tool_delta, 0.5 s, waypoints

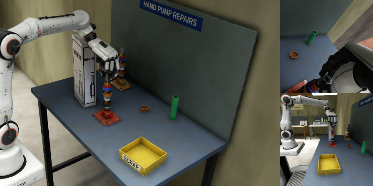R -113 720 1408, 0 100 0, 95 0 -32, 18, tips 22 46 177, 34 85 179, 9 87 179, -14 57 93, -30 56 84. Camera 981, 3 50 86, 100 -7 0

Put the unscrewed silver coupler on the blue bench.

R499500500501500448483t501516495i498492497m500493496r500500496l501500496
